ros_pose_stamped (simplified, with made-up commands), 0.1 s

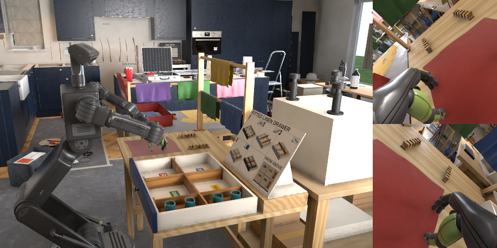R 437 43 28, 0 0 -100, 100 -7 0, 52, tips 15 14 124, 24 81 125, 6 80 125, -10 40 66, -21 39 59. L 444 296 26, 0 -1 -100, -100 7 0, 51, tips 15 -14 125, 24 -80 126, 7 -80 126, -10 -40 66, -21 -39 60. Base. Camera -87 -1713 717, 36 89 -28, 93 -37 0
right_pose: {position: {x: 0.4365, y: 0.0435, z: 0.0278}, orientation: {x: -0.730, y: -0.683, z: 0.002, w: 0.000}}
right_gripper: {position: 0.0519}
right_thumb: {thumb_x: 0.0149, thumb_y: 0.0135, thumb_z: 0.1243}
right_index: {index_x: 0.0238, index_y: 0.0805, index_z: 0.1251}
right_middle: {middle_x: 0.0063, middle_y: 0.0803, middle_z: 0.1249}
right_ring: {ring_x: -0.0100, ring_y: 0.0403, ring_z: 0.0659}
right_little: {little_x: -0.0211, little_y: 0.0391, little_z: 0.0594}
left_pose: {position: {x: 0.4438, y: 0.2955, z: 0.0261}, orientation: {x: 0.684, y: -0.730, z: 0.002, w: 0.004}}
left_gripper: {position: 0.0513}
left_thumb: {thumb_x: 0.0146, thumb_y: -0.0138, thumb_z: 0.1246}
left_index: {index_x: 0.0241, index_y: -0.0799, index_z: 0.1255}
left_middle: {middle_x: 0.0066, middle_y: -0.0805, middle_z: 0.1256}
left_ring: {ring_x: -0.0097, ring_y: -0.0400, ring_z: 0.0658}
left_little: {little_x: -0.0211, little_y: -0.0389, little_z: 0.0595}
base: {forward: 0.0000, left: 0.0000, turn_left: 0.000}

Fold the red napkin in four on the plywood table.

right_pose: {position: {x: 0.4363, y: 0.0434, z: 0.0215}, orientation: {x: -0.729, y: -0.684, z: 0.001, w: 0.000}}
right_gripper: {position: 0.0518}
right_thumb: {thumb_x: 0.0150, thumb_y: 0.0137, thumb_z: 0.1243}
right_index: {index_x: 0.0237, index_y: 0.0807, index_z: 0.1249}
right_middle: {middle_x: 0.0063, middle_y: 0.0803, middle_z: 0.1247}
right_little: {little_x: -0.0216, little_y: 0.0392, little_z: 0.0589}
left_pose: {position: {x: 0.4440, y: 0.2953, z: 0.0197}, orientation: {x: 0.683, y: -0.730, z: 0.002, w: 0.003}}
left_gripper: {position: 0.0512}
left_thumb: {thumb_x: 0.0148, thumb_y: -0.0135, thumb_z: 0.1246}
left_index: {index_x: 0.0241, index_y: -0.0801, index_z: 0.1255}
left_ring: {ring_x: -0.0098, ring_y: -0.0397, ring_z: 0.0661}
left_little: {little_x: -0.0208, little_y: -0.0389, little_z: 0.0596}
base: {forward: 0.0001, left: 0.0000, turn_left: 0.000}
